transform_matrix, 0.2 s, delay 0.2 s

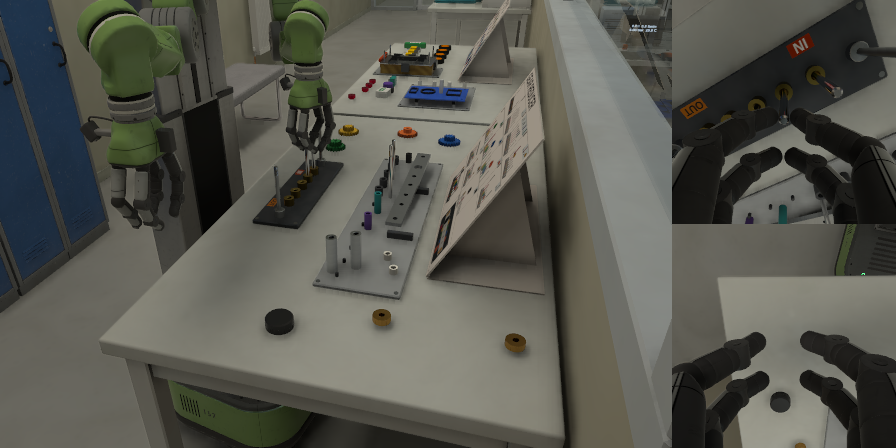R 274 -516 166, 0 0 -100, -20 98 0, 26, tips 18 -21 147, 18 21 147, -18 21 147, -18 -21 147. L 274 -40 105, -1 0 -100, 35 94 0, 8, tips 18 12 147, 18 -13 147, -18 -9 146, -18 9 146. Base. Camera 848 -1028 544, -41 77 -49, 89 45 -3
right matrix: -0.981 -0.195 0.000 0.274 -0.195 0.981 -0.002 -0.516 0.000 -0.002 -1.000 0.166; gripper: 0.026; thumb: 0.018 -0.021 0.147; index: 0.018 0.021 0.147; middle: -0.018 0.021 0.147; ring: -0.018 -0.021 0.147
left matrix: -0.938 0.347 -0.006 0.274 0.347 0.938 0.001 -0.040 0.006 -0.001 -1.000 0.105; gripper: 0.008; thumb: 0.018 0.012 0.147; index: 0.018 -0.013 0.147; middle: -0.018 -0.009 0.146; ring: -0.018 0.009 0.146
base: 0.000 0.000 0.000

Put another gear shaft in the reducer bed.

right matrix: -0.981 -0.195 0.002 0.274 -0.195 0.981 -0.002 -0.516 -0.001 -0.003 -1.000 0.166
left matrix: -0.969 0.248 -0.006 0.287 0.248 0.969 0.001 -0.031 0.006 -0.001 -1.000 0.146; gripper: 0.020; thumb: 0.018 0.018 0.146; index: 0.018 -0.018 0.147; middle: -0.018 -0.017 0.146; ring: -0.018 0.017 0.146
